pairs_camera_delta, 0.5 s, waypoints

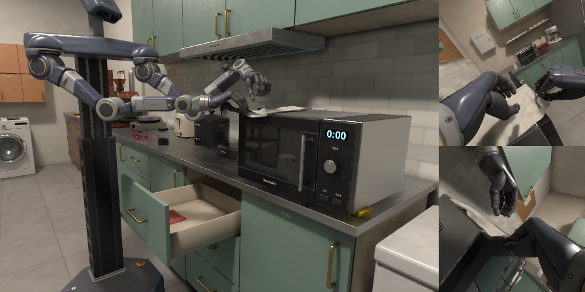R 98 -135 1078, 81 59 2, 58 -79 -21, 0, tips 14 42 125, 20 53 126, 3 51 125, -13 47 122, -28 49 109. L 147 -204 1121, 4 94 -34, -42 32 85, 23, tips 15 -28 124, 21 -65 125, 4 -65 125, -13 -66 121, -28 -68 109. Camera 1271, 0 -98 -19

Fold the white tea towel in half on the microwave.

R: position x=+0 y=+0 z=+0 thumb thumb_x=+3 thumb_y=+20 thumb_z=-8 index index_x=-1 index_y=-13 index_z=-5 middle middle_x=+1 middle_y=-5 middle_z=-2 ring ring_x=+0 ring_y=+0 ring_z=+0 little little_x=+0 little_y=+1 little_z=+0 | L: position x=+31 y=+25 z=-63 rotation rx=+7.0 ry=-1.1 rz=+1.6 grip=-1 thumb thumb_x=+0 thumb_y=+0 thumb_z=+0 index index_x=+0 index_y=+0 index_z=+0 middle middle_x=+0 middle_y=-1 middle_z=+1 ring ring_x=+0 ring_y=+0 ring_z=+0 little little_x=+0 little_y=+0 little_z=+0
